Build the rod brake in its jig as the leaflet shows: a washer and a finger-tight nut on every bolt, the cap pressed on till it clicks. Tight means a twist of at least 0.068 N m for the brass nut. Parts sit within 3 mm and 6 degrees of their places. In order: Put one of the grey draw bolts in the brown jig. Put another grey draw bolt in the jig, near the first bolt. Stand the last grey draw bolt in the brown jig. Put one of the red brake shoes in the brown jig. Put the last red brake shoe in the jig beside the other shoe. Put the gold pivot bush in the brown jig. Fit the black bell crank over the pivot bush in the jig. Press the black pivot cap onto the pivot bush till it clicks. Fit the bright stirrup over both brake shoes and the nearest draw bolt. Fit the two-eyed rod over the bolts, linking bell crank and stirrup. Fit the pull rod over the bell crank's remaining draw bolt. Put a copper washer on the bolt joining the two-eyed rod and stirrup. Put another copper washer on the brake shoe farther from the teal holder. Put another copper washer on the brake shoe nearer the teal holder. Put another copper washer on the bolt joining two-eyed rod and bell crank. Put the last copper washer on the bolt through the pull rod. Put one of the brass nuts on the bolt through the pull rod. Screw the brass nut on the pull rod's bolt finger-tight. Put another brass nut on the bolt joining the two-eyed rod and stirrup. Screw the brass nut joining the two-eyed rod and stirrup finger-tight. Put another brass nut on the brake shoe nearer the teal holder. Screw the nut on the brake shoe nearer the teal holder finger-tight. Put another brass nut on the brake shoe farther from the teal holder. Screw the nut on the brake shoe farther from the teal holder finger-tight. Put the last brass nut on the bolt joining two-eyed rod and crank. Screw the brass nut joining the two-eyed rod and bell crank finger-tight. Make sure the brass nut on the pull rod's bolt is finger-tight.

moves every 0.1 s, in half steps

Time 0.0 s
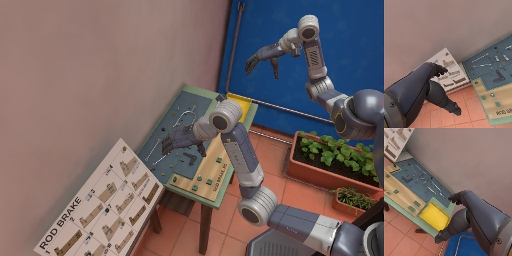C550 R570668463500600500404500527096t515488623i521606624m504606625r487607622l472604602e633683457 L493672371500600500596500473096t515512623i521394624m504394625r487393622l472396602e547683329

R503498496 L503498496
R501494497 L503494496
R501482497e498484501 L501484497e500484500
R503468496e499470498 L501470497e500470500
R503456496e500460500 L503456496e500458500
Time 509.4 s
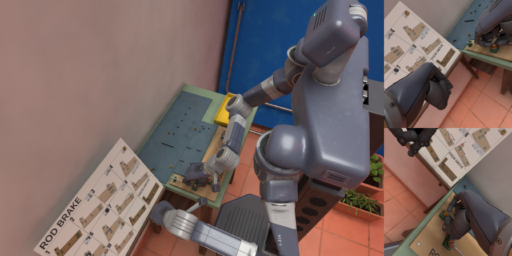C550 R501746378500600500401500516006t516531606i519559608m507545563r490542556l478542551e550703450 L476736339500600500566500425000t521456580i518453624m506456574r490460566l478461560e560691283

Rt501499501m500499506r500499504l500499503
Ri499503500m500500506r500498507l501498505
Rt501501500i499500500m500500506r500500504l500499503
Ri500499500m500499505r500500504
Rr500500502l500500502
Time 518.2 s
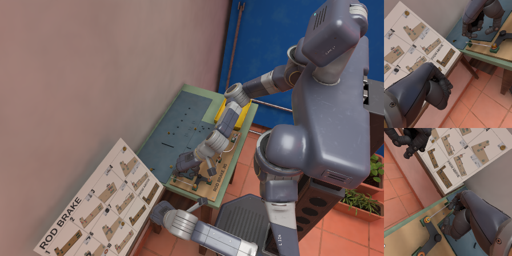C550 R490740389499600500400499496011t517529606i517565607m507543574r490540566l479539559e549698463 L476736339500600500566500425000t521456580i518453624m506456574r490460566l478461560e560691283

R428500581501538502500e498494510
R438504568501532502500e495492504
R455510552501522502500e494494502
R473514533501512502500
R486516519
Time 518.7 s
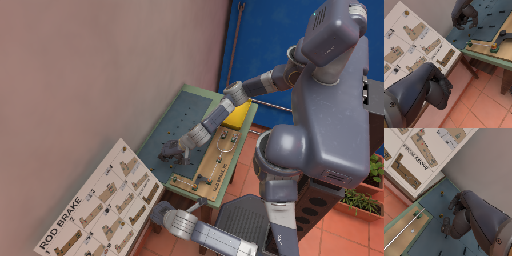C550 R475743405498600501402498521011t517529606i517565607m507543574r490540566l479539559e548696464 L476736339500600500566500425000t521456580i518453624m506456574r490460566l478461560e560691283

R497512508
hold
hold
hold
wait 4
R502512499499504503500
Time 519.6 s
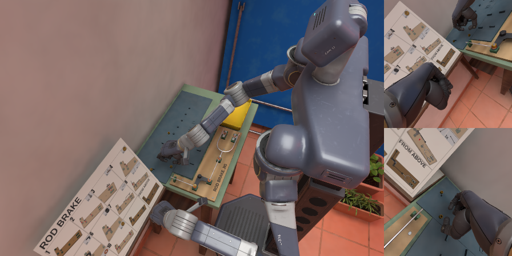C550 R474744406498600501402497521011t517529606i517565607m507543574r490540566l479539559e548697464 L476736339500600500566500425000t521456580i518453624m506456574r490460566l478461560e560691283

R504526498
R506534498500504500500
R504534498
R502526499
R503518501
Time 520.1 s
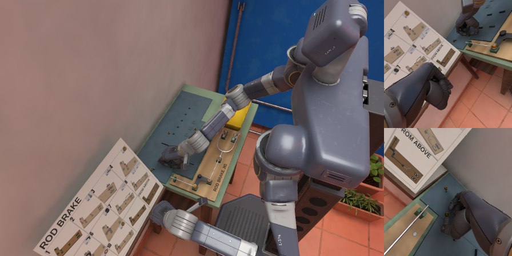C550 R474753405497600501403497524011t517529606i517565607m507543574r490540566l479539559e550699462 L476736339500600500566500425000t521456580i518453624m506456574r490460566l478461560e560691283

hold
Ri500500501
Rt501503501i501497501
Rt501504501i501496501
Ri500495501
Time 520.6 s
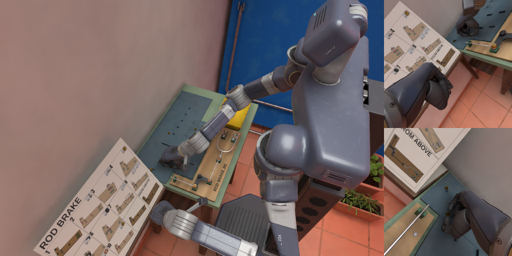C550 R474753405497600501403497524006t517531606i518562608m507543574r490540566l479539559e550699462 L476736339500600500566500425000t521456580i518453624m506456574r490460566l478461560e560691283

Ri500495500
Rt500502500i500495500
Ri501495500
Rt500502500i501495500
Rt500503501i500498501
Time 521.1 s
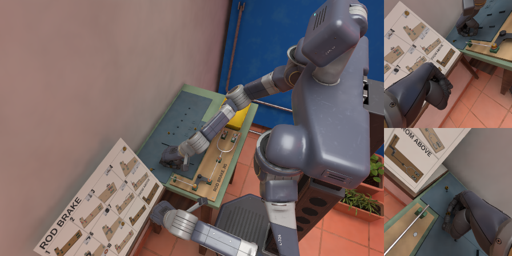C550 R474753405497600501403497524001t517534606i519556608m507543574r490540566l479539559e550700462 L476736339500600500566500425000t521456580i518453624m506456574r490460566l478461560e560691283

Rt500501500i500499500m500500499
Rt500503498i500498498m500500497r500501498l500500498
R503496503t501503498i501497498r500500497l501500497
R503484503t501505498i501495498m500500497e494492507
R505462502t501504499m500500497r500500497l501501497e491488510
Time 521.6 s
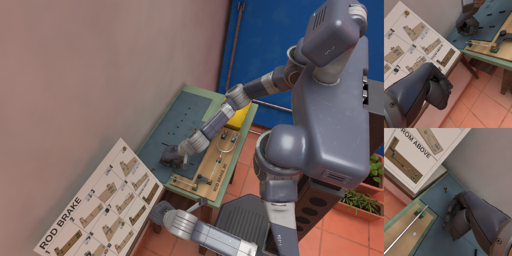C550 R474752405497600501403497524000t518535606i519556607m507543571r490540563l479539557e550699462 L476736339500600500566500425000t521456580i518453624m506456574r490460566l478461560e560691283

R517446504m500500497r500500497e497490514
R547444508500498500500e517502525
R577452513500494500500m500500497r500500497l500500498e541514535
R608474519500490500500e568526543
R628492524500486500500e590530546
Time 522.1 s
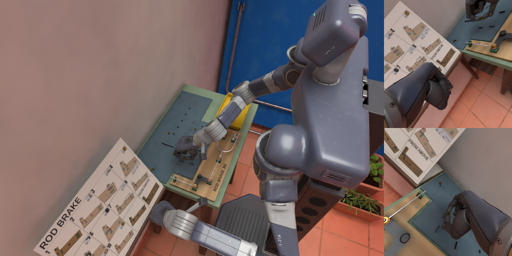C550 R493740409496600500402496519000t518535606i519556608m507544567r491540559l479540554e558701470 L476736339500600500566500425000t521456580i518453624m506456574r490460566l478461560e560691283

R634500523500486500500m500500497r500501498l500501498e597522548
R631500520502486499500e586502553
R616502518501488497500e562484554
R598504515501490497500m500501498r499501499l500501499
R570506511501494497500
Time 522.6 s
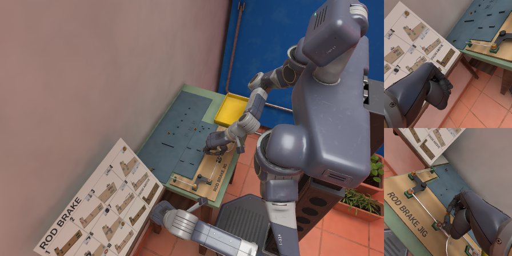C550 R524740414496600500400496508000t518535606i519556608m507544563r490541557l478541552e579701484 L476736339500600500566500425000t521456580i518453624m506456574r490460566l478461560e560691283

R543508508
R521506504499498498500r500501499
R509502501
hold
hold
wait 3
